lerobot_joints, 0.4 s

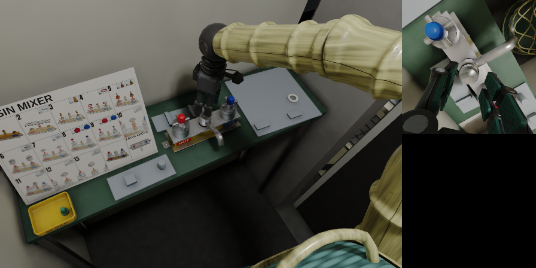R joints 163 -1 16 108 -4 -56 148, 653 -78 149, 0 0 -100, -76 65 0, 46. Torso joints 464. Base. Camera 147 155 832, 50 -23 -84, -29 -95 8
{"j1.pos": 163.1, "j2.pos": -0.7, "j3.pos": 15.8, "j4.pos": 107.7, "j5.pos": -4.4, "j6.pos": -55.9, "j7.pos": 148.1, "grip.pos": 41, "t1.pos": 464.1, "forward.pos": 0.0, "left.pos": 0.0, "turn_left.pos": 0.0}

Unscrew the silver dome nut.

{"j1.pos": 163.0, "j2.pos": -1.5, "j3.pos": 15.0, "j4.pos": 108.0, "j5.pos": -3.3, "j6.pos": -55.3, "j7.pos": 149.9, "grip.pos": 41, "t1.pos": 464.2, "forward.pos": 0.0, "left.pos": 0.0, "turn_left.pos": 0.0}
